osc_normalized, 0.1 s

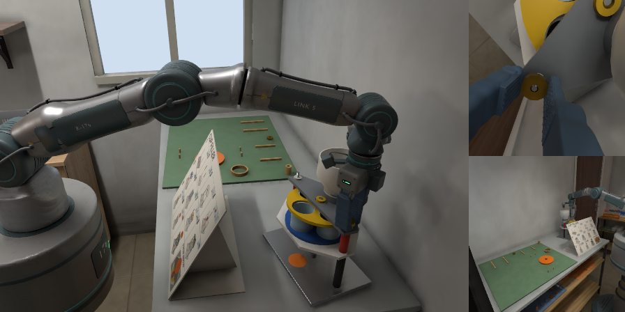R 770 -172 222, -1 0 -100, 81 59 0, 28. Base. Camera 424 -747 733, 12 86 -49, 99 -15 -1

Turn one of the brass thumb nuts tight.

[0.006, -0.017, 0.001, 0.002, -0.006, -0.298, 0.48, 0.000, 0.000, 0.000]
